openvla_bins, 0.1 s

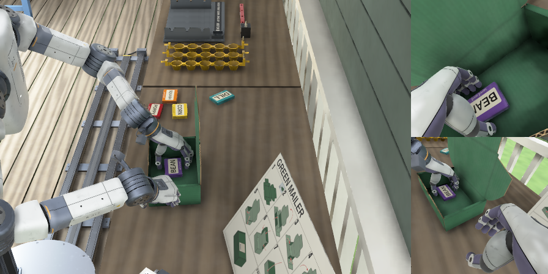R -140 169 1470, -25 54 80, 78 -38 50, 46, tips 15 16 124, 21 77 125, 4 77 125, -12 77 121, -28 80 109. L -104 90 1756, 2 81 59, -100 5 -4, 71, tips 15 -3 125, 21 -90 126, 4 -89 125, -12 -90 122, -28 -91 108. Base. Camera 1135, -1 -81 -59

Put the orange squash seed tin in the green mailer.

128 128 128 128 128 128 122 128 128 128 128 128 128 128 128 128 128 128 128 128 128 128 128 122 123 128 128 128 187 128 127 128 128 128 128 128 128 128 128 128 128 128 128 128 128 128 128
